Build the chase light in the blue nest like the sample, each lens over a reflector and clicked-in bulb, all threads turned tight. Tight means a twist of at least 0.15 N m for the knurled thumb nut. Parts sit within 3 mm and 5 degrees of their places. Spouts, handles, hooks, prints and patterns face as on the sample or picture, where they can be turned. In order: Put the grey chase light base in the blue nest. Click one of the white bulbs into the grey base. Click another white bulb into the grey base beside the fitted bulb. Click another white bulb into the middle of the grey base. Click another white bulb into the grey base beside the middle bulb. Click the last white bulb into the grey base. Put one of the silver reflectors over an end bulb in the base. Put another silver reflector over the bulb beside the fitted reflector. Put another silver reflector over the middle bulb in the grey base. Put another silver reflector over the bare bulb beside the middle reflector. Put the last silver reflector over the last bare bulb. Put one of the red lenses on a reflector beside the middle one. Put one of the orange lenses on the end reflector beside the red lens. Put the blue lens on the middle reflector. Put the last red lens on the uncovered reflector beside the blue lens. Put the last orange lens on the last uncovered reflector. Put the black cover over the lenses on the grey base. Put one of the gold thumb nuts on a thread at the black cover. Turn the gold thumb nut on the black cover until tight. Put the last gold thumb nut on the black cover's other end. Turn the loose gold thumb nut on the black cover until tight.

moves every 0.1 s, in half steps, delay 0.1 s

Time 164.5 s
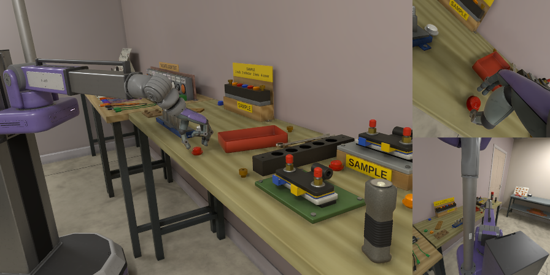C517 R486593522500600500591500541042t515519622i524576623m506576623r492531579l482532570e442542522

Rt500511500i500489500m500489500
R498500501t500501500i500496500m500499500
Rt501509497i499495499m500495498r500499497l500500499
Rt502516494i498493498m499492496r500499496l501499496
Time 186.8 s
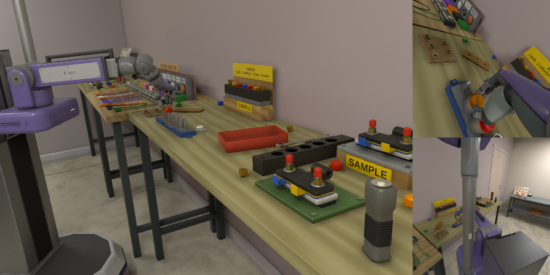C517 R449580635500600500559500581023t515528622i524566623m506565622r492528565l483531556e410531612

Rt500499500r499500500
Rr500500499
Rt500499500i500501500m500501500r500500499
hold
Rt500497500i500503500m500503500
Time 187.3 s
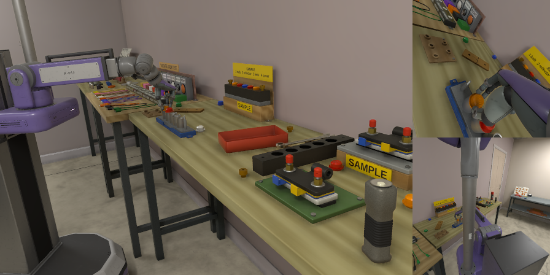C517 R449580634500600500559500581028t515526622i524569623m506568623r492528565l483531556e411531612

R498496499t500499500i500501500m500501500
R500478500t500496500i500504500m500504500r500500501l500500502
R503458503t500494500i500507500m500507500r500501506l500500506
R522456525501504498500i500506500l500499507
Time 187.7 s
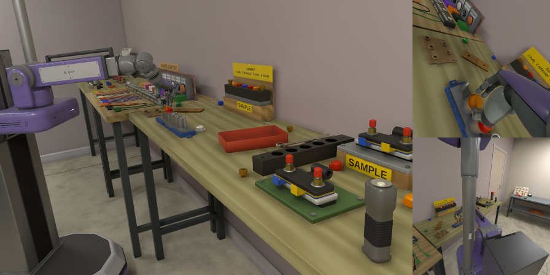C517 R449576635500600500559500581035t514522622i524573623m506572623r492528567l483531558e411527612

R542466551500510500500m501505500l499501507
R553484565500522500500r500501503l499500504
R553498565501534498500t501499500r500501503l500500503
R551508564501538498500r500501503l500501502
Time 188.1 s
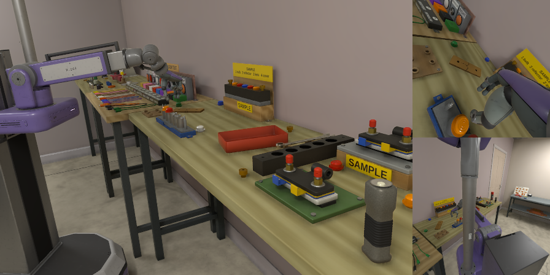C517 R459572647500600500570500572043t514519622i524576623m506576623r492530573l482531564e417524623

R551510564501540498500r500501503l500501502
R551510562501540498500r500501503l500501502
R551508564501540498500r499501503l500501505
R553510565501540498500
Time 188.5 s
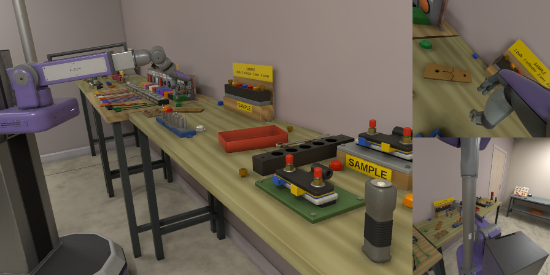C517 R470574660500600500587500549043t515518622i524576623m507577623r492531577l482532567e423526639

R551510562501540498500
R551510562501540498500
R549510562501538498500
R551510562501538498500
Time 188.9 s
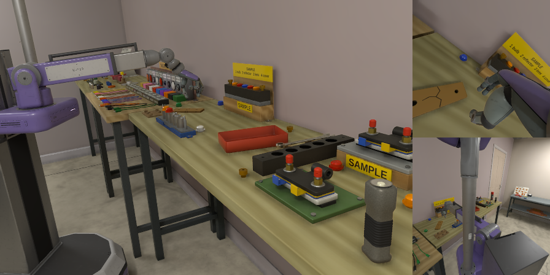C517 R481577674500600500597500523043t515518622i524576623m507577623r491531578l482532570e431528657

R551508562501538498500
R553508563501540498500
R551508562501540498500
R549508562500538500500
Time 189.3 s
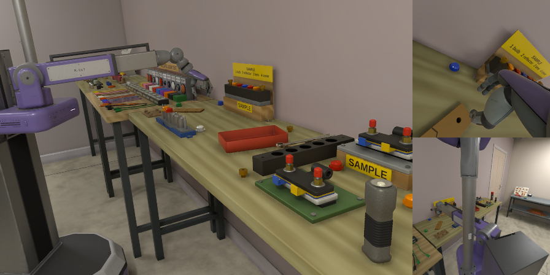C517 R492579687500600500600500495043t515518622i524576623m507577623r491531578l482532570e441529675

R551508564500538500500
R551508562501538498500
R551508562501538498500
R549510563501532498500
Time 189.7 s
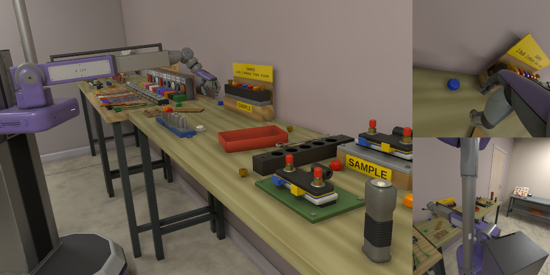C517 R503582701500600500595500468043t515518622i524576623m507577623r491531578l482532570e453531694

R549512562500524500500
R539514546500514500500
R528514533
R512508516
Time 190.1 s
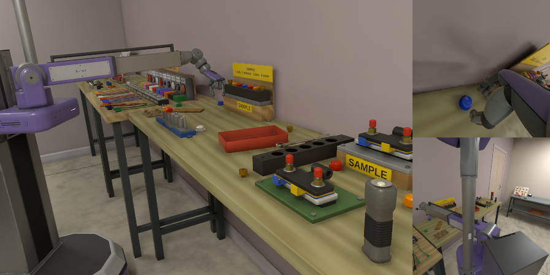C517 R512585711500600500590500456043t515518622i524576623m507577623r491531578l482532570e463534708

R501502504
hold
hold
hold
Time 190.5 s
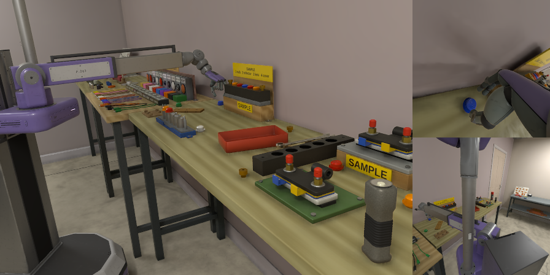C517 R513586712500600500590500457043t515518622i524576623m507577623r491531578l482532570e464535708

hold
hold
R499494498
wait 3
R499508498
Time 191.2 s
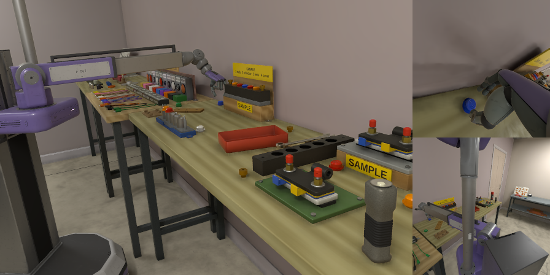C517 R513585712500600500590500457043t515518622i524576623m507577623r491531578l482532570e464534708

R499518498
R499524498
R499526498
R499524498
